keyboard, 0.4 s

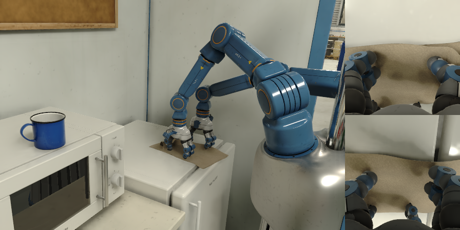R 149 538 1303, -3 100 -5, 76 -1 -65, 75, tips 0 -50 116, 15 47 118, -16 48 118. L 53 552 1227, 4 100 3, -76 1 65, 74, tips 0 49 116, 15 -48 117, -15 -47 117. Camera 1426, 1 31 95, 100 -5 0

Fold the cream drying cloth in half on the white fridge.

L> d4 f1 s4
